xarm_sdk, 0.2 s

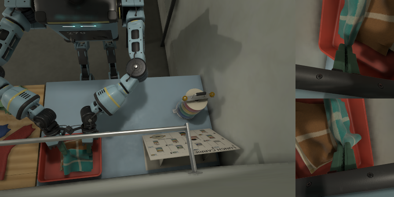R 703 -140 94, 66 21 -72, 74 -3 67, 3. L 706 -22 90, 66 -13 -74, -75 1 -66, 3. Base. Camera 831 164 1106, -35 14 -93, 12 99 10
right.set_servo_cartesian([703.0, -140.2, 93.6, 137.2, -10.3, 97.1])
right.set_gripper_position(21)
left.set_servo_cartesian([706.3, -22.4, 89.6, -138.2, -5.2, -95.5])
left.set_gripper_position(20)
base.move(0.0, 0.0, 0.0)

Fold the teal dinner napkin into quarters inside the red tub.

right.set_servo_cartesian([686.2, -138.5, 80.2, 142.0, -10.9, 96.2])
right.set_gripper_position(22)
left.set_servo_cartesian([689.1, -21.0, 76.3, -142.9, -5.5, -95.0])
left.set_gripper_position(21)
